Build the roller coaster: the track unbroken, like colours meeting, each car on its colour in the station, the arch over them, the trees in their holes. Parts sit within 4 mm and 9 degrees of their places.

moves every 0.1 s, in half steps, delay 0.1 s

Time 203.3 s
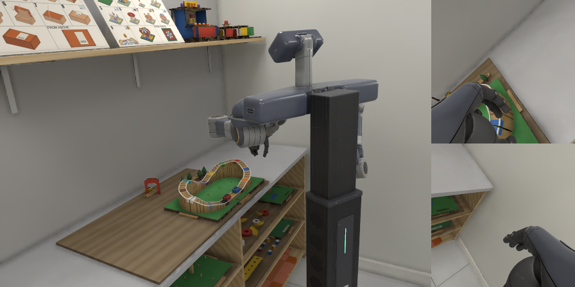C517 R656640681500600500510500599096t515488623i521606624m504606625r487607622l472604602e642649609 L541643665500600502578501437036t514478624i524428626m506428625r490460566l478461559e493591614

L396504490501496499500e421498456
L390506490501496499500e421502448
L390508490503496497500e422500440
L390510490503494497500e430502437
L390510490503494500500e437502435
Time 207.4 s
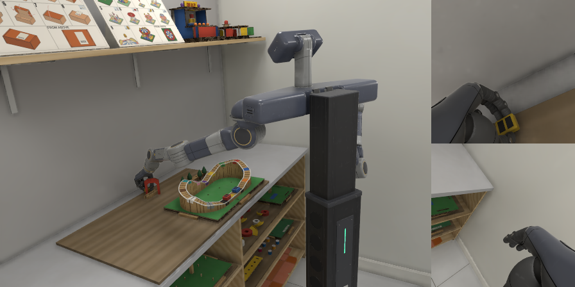C517 R656640680501600500510500599096t515488623i521606624m504606625r487607622l472604602e642649609 L396676658507599514590500457023t515472624i524435625m506434625r490460565l478461559e456606573

Li499507498m500506498r500500497
Lt502487497l500500498
Lr500500497l500500498
L503498497
L503492497r500500497l500499498
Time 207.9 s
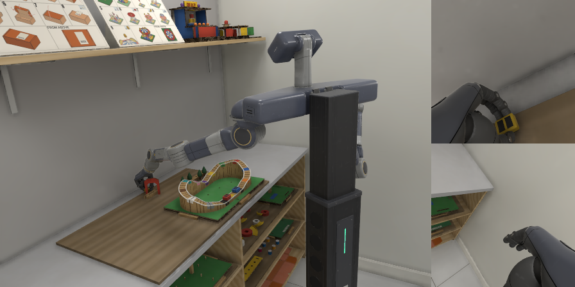C517 R655640680501600500510500599096t515488623i521606624m504606625r487607622l472604602e642649609 L396676658507599514590500457021t515471624i524435625m507435625r491460561l479460555e456606573

L501484499
L500470497r499499498l500499498e491482498
L500462497e491478492
L501474496e494486495
Lr500499499l500499498
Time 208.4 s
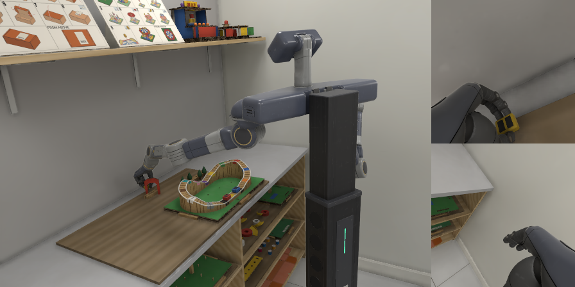C517 R655640680501600500510500599096t515488623i521606624m504606625r487607622l472604602e642649609 L396670658507599514590500457021t515471624i524435625m507435625r490459557l478459552e454603571

hold
hold
Lr500498499
hold
L506498500
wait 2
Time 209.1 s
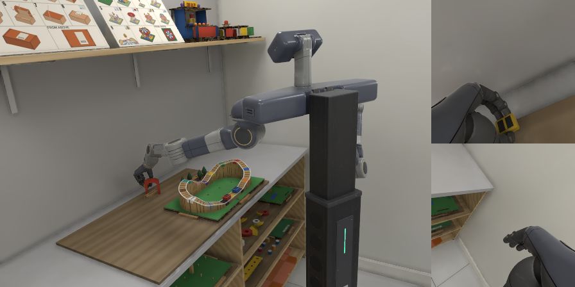C517 R655640680501600500510500599096t515488623i521606624m504606625r487607622l472604602e642649609 L397669658507599514590500457021t515471624i524435625m507435625r490457556l478458550e453602571

hold
L501482499501506501500
L503466497501514501500
L504452496500522500500
L507442495500526500500
